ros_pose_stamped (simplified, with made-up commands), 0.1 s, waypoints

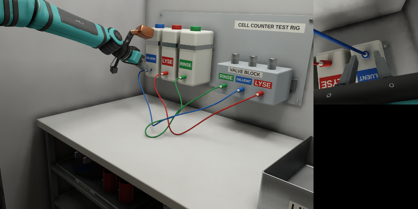R 821 325 182, 81 18 -55, -21 98 0, 34. Camera 167 -813 421, 51 81 -30, 85 -53 3
pose: {position: {x: 0.8214, y: 0.3254, z: 0.1816}, orientation: {x: -0.094, y: 0.876, z: 0.050, w: 0.470}}
gripper: {position: 0.0344}

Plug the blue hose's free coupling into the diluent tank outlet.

pose: {position: {x: 0.7681, y: 0.3131, z: 0.2118}, orientation: {x: -0.092, y: 0.877, z: 0.049, w: 0.470}}
